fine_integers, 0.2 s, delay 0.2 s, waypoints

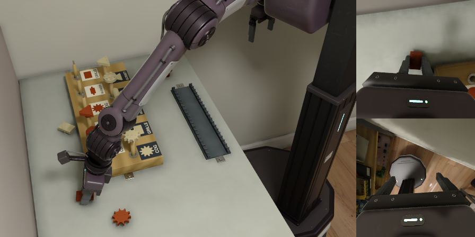R 278 -131 868, 0 0 -100, 0 -100 0, 110. L 158 797 820, 22 28 -93, 78 -62 -1, 29. Base. Camera -527 1123 1788, 51 -51 -69, -70 -71 0
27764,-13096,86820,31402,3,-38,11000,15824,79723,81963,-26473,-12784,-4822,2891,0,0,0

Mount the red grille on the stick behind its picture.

27784,-13098,86820,31412,2,-22,11000,16452,79344,85516,-26452,-12937,-4855,46,5,-1,0
